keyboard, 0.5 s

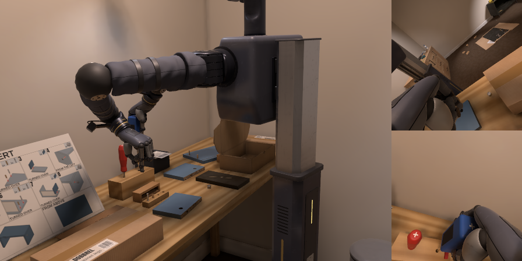R -249 340 1448, -13 99 -10, -66 0 75, 34, tips 3 21 123, 24 68 125, 7 73 125, -10 44 56, -22 41 51. L -189 396 1171, 17 98 -6, -84 17 51, 0, tips 21 -44 80, 18 -48 125, 6 -44 74, -10 -41 66, -22 -39 60. Base. Camera 569, -1 23 97, 100 4 0

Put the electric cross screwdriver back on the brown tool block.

R> f48 j1 x15
